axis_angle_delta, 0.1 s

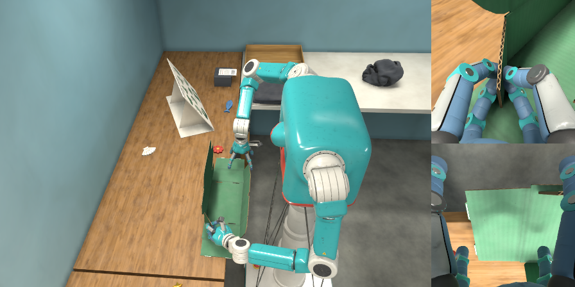R 277 -256 867, 0 0 -100, 73 68 0, 126, tips 0 -73 123, 73 0 123, 0 73 123, -73 0 123. L 389 130 861, 61 -72 -34, -43 -66 62, 0, tips 0 5 121, 9 0 121, 0 -8 122, -7 0 123. Base. Camera 249 984 2102, 9 -74 -67, -100 -8 -4

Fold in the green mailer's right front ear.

right position: 2.6 -0.2 -0.2; thumb: 0.0 0.0 0.0; index: 0.0 0.0 0.0; middle: 0.0 0.0 0.0; ring: 0.0 0.0 0.0
left position: 0.1 0.1 -1.6; rotation: 0.74 0.65 0.18 2.0; thumb: 0.0 -2.2 -1.8; index: -3.2 0.0 -2.8; middle: 0.0 3.2 -2.9; ring: 3.3 0.0 -3.2
base: 0.0 0.0 0.0
